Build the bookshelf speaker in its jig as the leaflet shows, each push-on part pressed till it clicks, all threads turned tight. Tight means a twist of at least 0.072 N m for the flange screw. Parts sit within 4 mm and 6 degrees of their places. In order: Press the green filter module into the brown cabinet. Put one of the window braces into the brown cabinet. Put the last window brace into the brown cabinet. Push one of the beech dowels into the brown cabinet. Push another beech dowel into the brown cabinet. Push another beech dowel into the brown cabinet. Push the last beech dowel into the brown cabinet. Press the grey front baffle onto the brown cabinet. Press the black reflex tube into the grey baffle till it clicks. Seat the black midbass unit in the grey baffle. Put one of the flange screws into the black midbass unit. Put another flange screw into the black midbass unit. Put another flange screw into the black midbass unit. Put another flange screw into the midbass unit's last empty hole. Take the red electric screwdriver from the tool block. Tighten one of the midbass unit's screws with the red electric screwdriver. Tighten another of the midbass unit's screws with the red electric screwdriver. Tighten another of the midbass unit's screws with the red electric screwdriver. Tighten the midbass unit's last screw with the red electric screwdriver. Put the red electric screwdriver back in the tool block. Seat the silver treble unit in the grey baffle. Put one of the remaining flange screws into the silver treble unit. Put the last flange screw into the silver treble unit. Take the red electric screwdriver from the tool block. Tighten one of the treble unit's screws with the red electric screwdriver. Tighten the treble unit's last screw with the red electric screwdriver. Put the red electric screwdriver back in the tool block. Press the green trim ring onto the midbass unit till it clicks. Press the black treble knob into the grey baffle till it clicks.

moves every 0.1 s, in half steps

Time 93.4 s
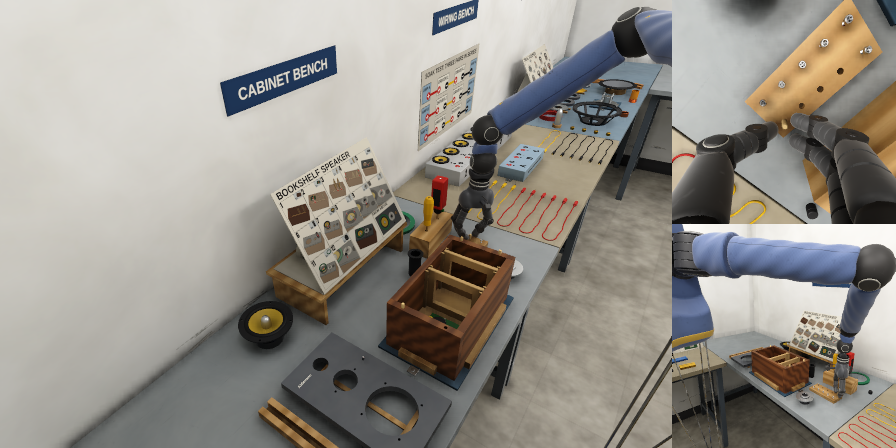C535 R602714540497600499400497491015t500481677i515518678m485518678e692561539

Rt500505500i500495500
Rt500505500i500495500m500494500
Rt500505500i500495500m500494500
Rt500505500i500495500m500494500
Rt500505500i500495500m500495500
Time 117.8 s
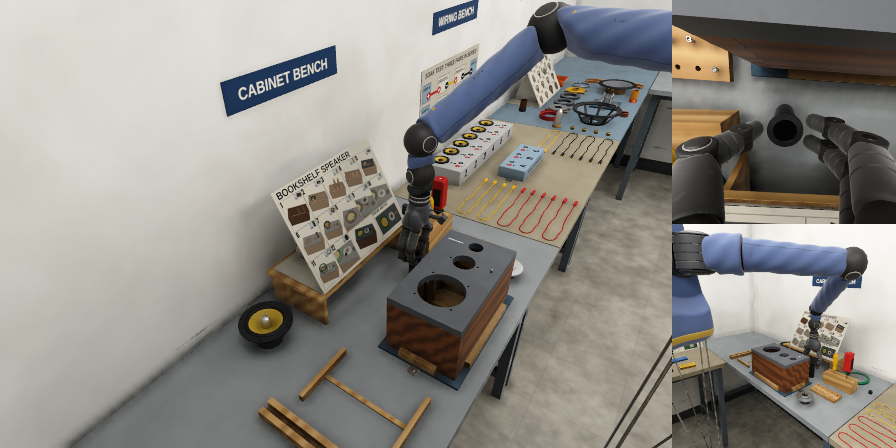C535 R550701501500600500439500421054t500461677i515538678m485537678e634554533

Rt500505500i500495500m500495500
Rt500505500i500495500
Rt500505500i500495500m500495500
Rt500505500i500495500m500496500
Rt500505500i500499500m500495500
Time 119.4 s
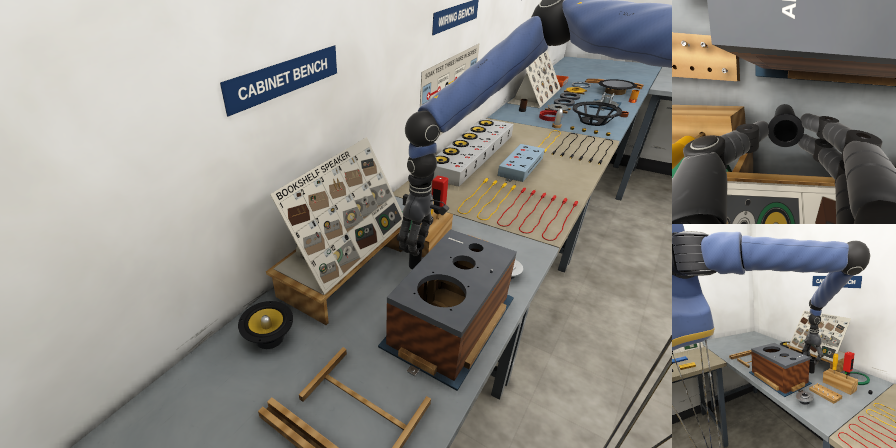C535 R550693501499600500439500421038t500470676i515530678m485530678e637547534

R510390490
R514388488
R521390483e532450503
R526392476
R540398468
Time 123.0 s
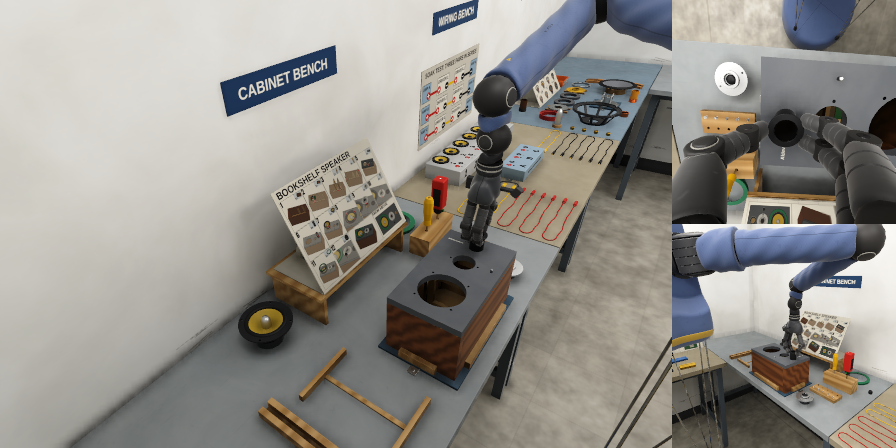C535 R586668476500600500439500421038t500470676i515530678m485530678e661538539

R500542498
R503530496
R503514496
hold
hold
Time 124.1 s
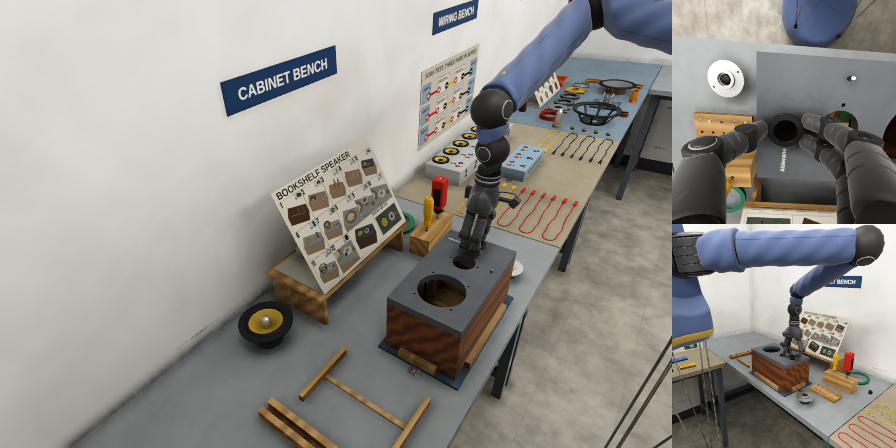C535 R586674476500600500439500421043t500467676i515532678m485532678e659542539

Rt500493500i500507500m500506500
Rt500493500i500507500m500504500
Ri500506500
Rt500499500
Rt500501500
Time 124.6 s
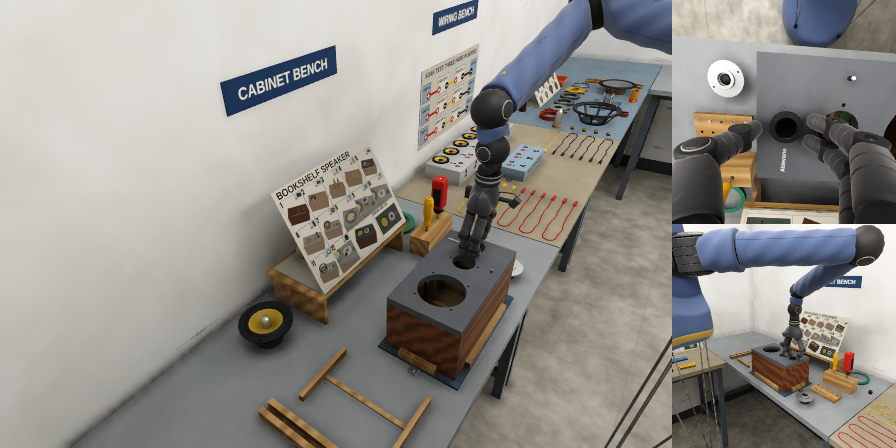C535 R586674476500600500439500421056t500460676i515540678m485537678e659542539

hold
Rm500501500
Ri500501501
Ri500500501
R501496496
R500488498
R502480498t500504500i500496500m500496500
R502482498t500511500i500487499m500488500
Rt500512500
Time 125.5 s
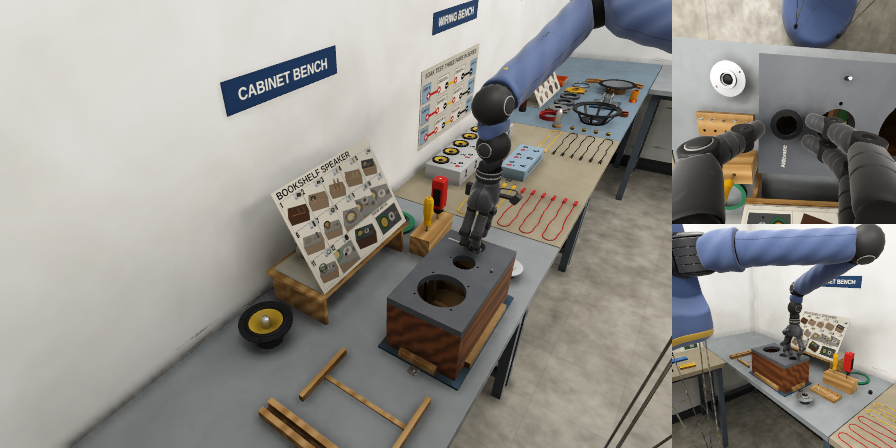C535 R586671476500600500439500421047t500465676i515535678m485533678e661541539

Rt500512500i500487500m500488500
R501498496t500510500i500488500m500490500
Rt500506498i500495499m500495499
Rt500502500i500498500m500498500
Rt500505499i500496499m500496499
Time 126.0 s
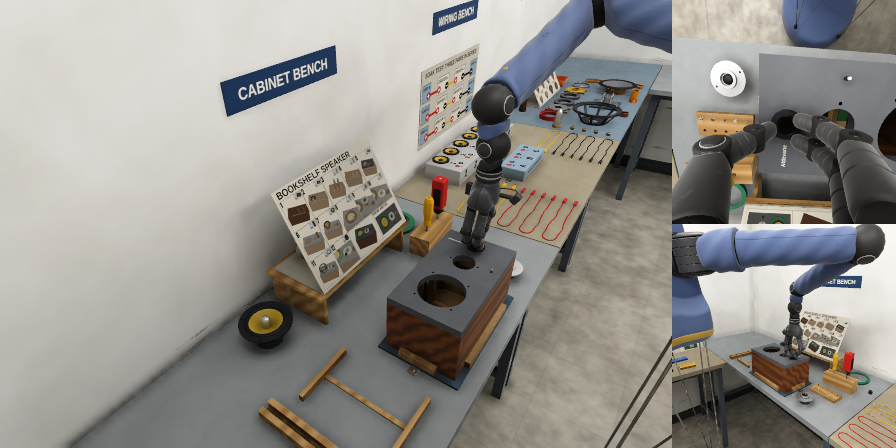C535 R586671476500600500439500421019t500479675i515521677m485520677e660541539

Rt500513496i500489497m500489497
Rt500501500i500499500m500499500
R501498496t500506498i500494499m500494499
R501506496t500493503i500504502m500505502
R500512498
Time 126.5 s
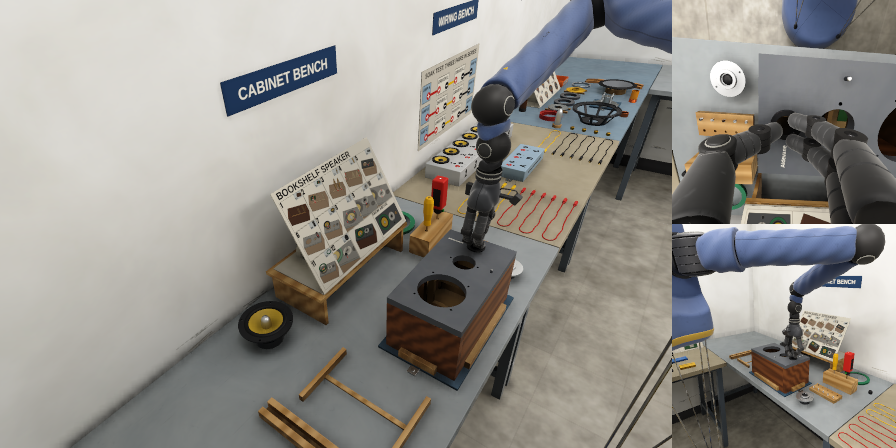C535 R586672476500600500439500421005t500487674i515514676m485514676e660541539

R500516498
R500516498
Rt500496501i500503501
Rt500496502i500504502m500503502
R500504498m500504502
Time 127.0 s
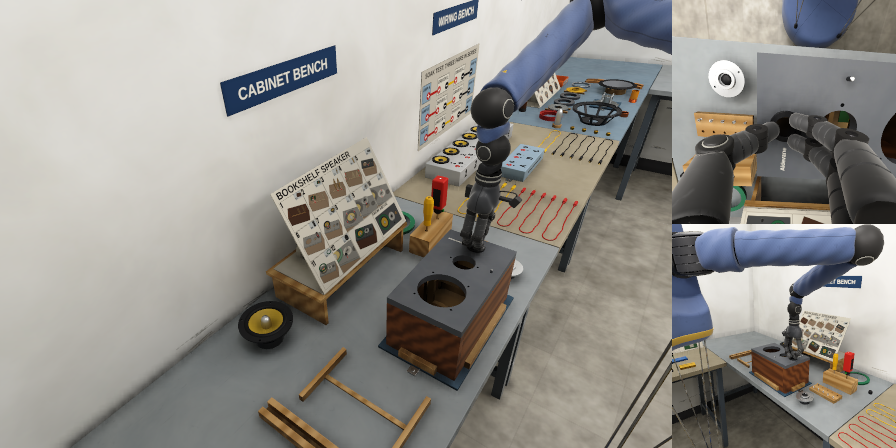C535 R586673475500600500439500421011t500482675i515516677m485516677e659542539

R500494498t500495503i500505502
R500486498i500505502m500505502e514490502
R503480496
R503482494t500501500i500499500m500500499
R503490494t500502499m500498499
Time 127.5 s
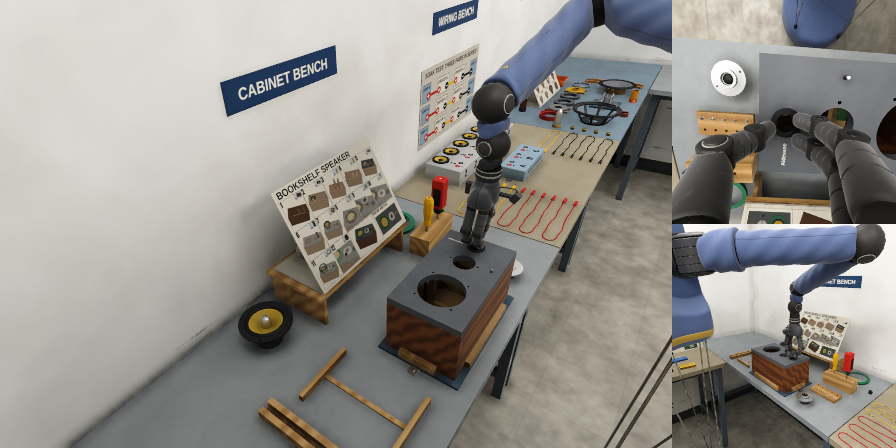C535 R586671476500600500439500421020t500478678i515520679m485520679e660540539

Ri500498499
hold
R500494498t500497500i500503500m500503500
R497474495t500493500i500507500m500507500
R489452492i500507500
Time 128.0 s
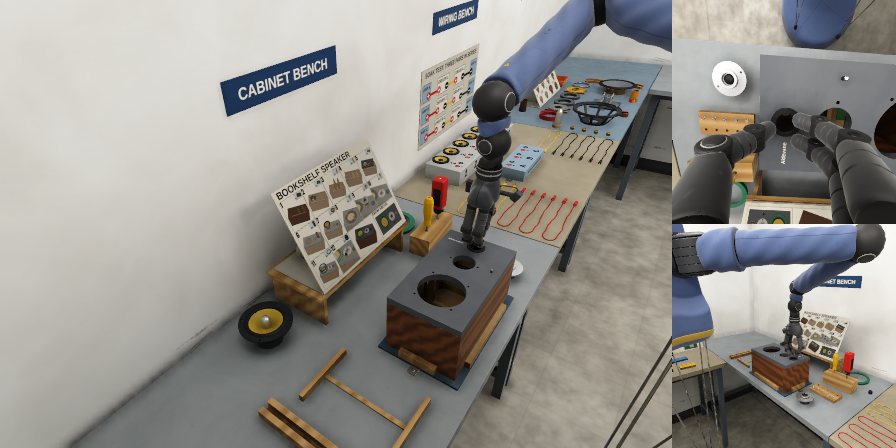C535 R586668476500600500439500421023t500477677i515522678m485522678e661539539

R467448482
R440458473e439472488
R415478465e408478480
R399494460e393490473
R396508458e393504472
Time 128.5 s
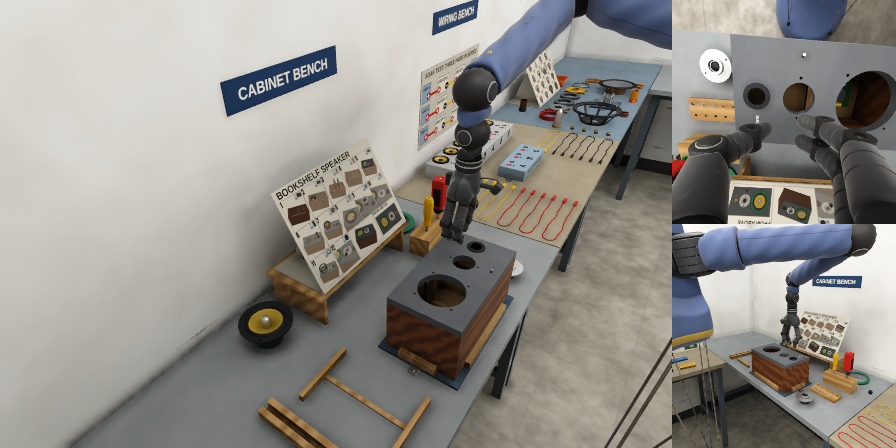C535 R568661469500600500439500421031t500473677i515526678m485526678e642533534

R395512460e398508468
R399516460e402510465
R397514460e405510461
R395516460e408512458
R395518462e410514454
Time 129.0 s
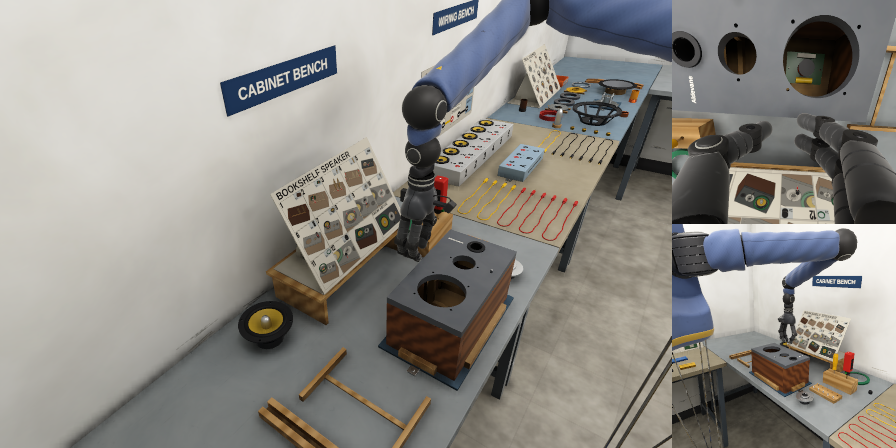C535 R540665459501600500439500421031t500473677i515526678m485526678e613535523

R395516464
R395514464
R397516464
R394516466
R396516468e425520440
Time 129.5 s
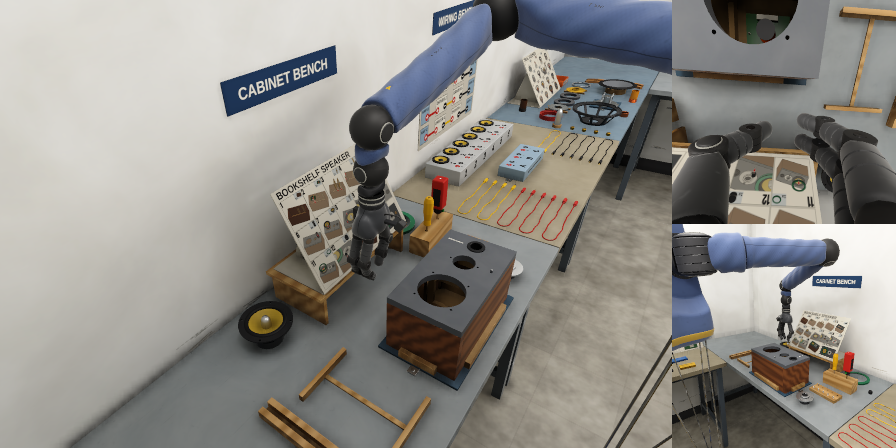C535 R511670450501600500439500421031t500473677i515526678m485526678e590539508

R394516470e424518434
R391514471e425522430
R393516474e427524427
R393518474e430526423
R392518477e431534415
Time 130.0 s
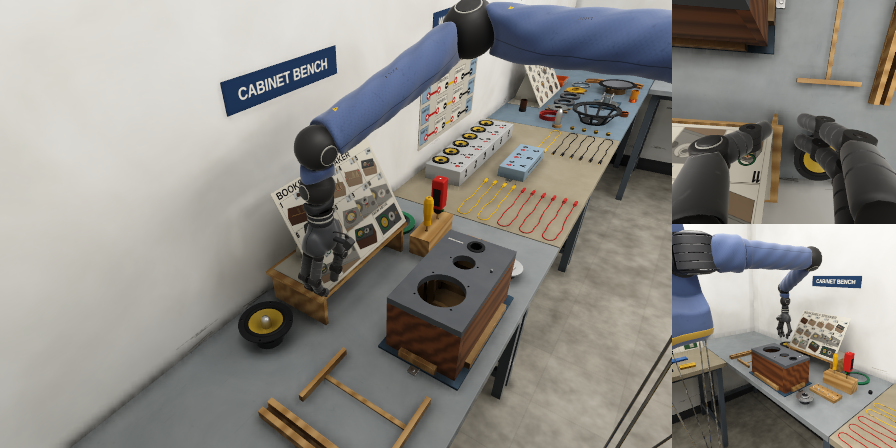C535 R482676443501600500439500421031t500473677i515526678m485526678e569544489

R392516481e432532411
R393516488e433534403
R393520494e435544395
R396528501e437554384
R416544506e447564385
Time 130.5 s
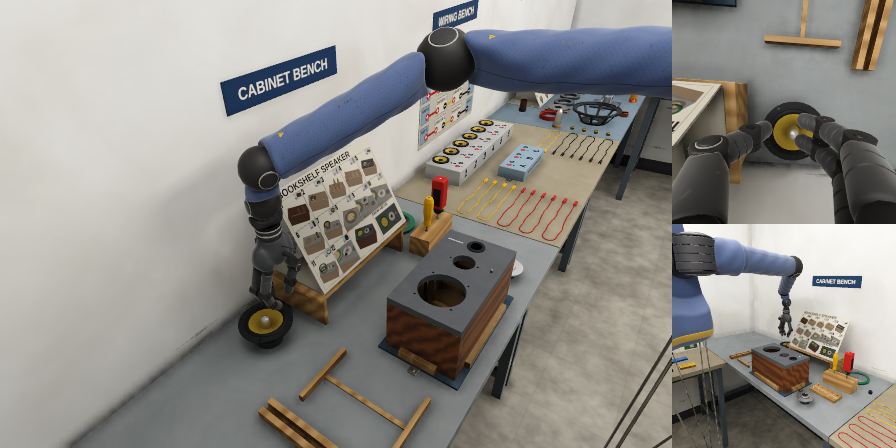C535 R453682440501600499439500421031t500473677i515526678m485526678e552554462

R431552512
R457558513
R483556507
R499536504
hold
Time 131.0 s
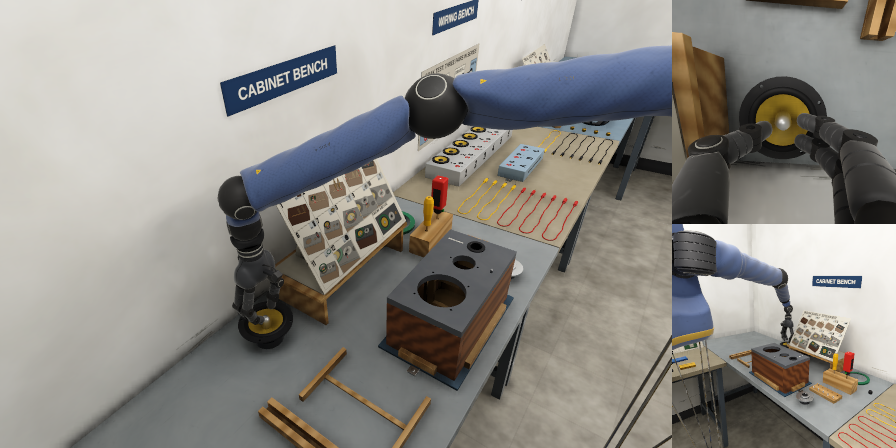C535 R442696442501600499439500421031t500473677i515526678m485526678e546568443

R504498501
hold
hold
R502514500
R503532505
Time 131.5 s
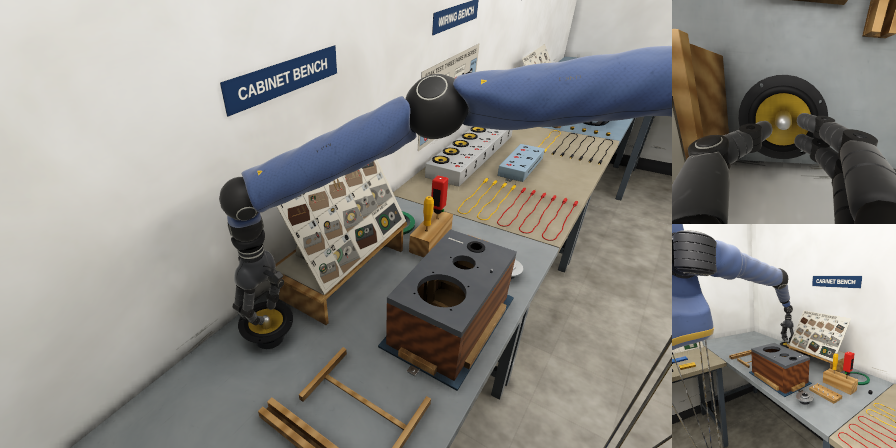C535 R442697443500600500439500421031t500473677i515526678m485526678e545569443

R504540503
R504534501
R505520497
R504504499
hold
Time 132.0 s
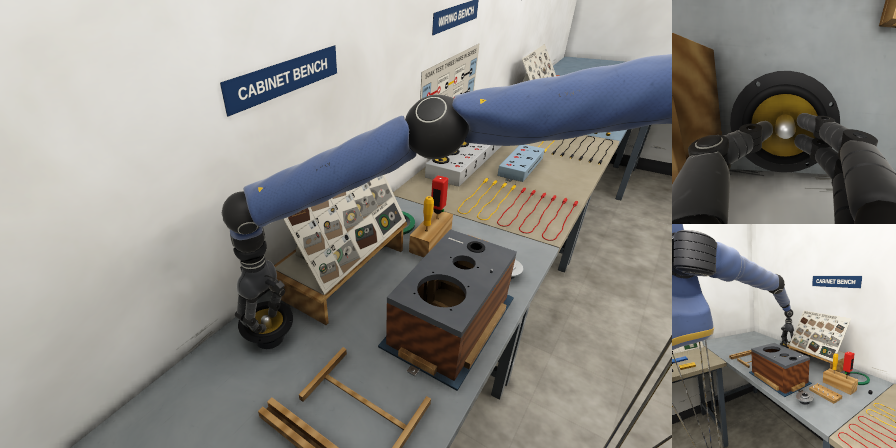C535 R441704443500600500439500421030t500474677i515526678m485526678e545576438

Rt500502500i500497500m500498500
Rt500505500i500495500m500495500
Ri500495500
Rt500505500i500495500m500495500
Rt500499500i500499500m500495500
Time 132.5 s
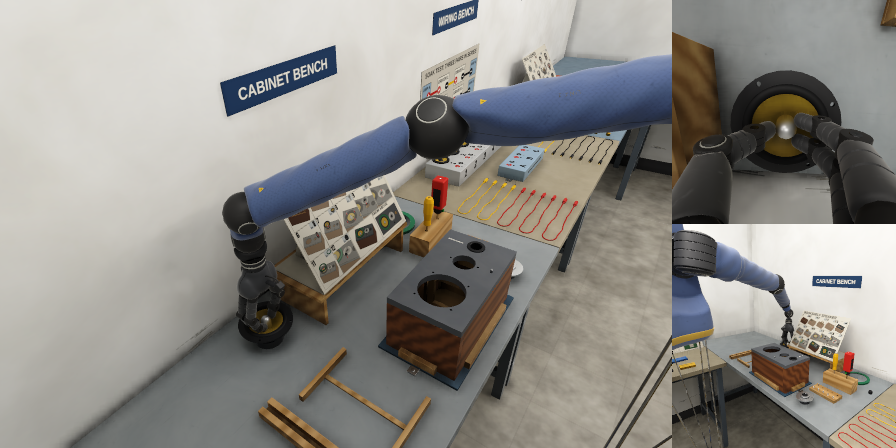C535 R441705444500600500439500421021t500478677i515522678m485521678e545576438

Rm500495500
Rm500495500
Rt500504499i500497499m500498499
Rt500514495i500489496m500491496
Rt500522491i500483493m500485493
Rt500522490i500482493m500484493
Rt500521491m500485494
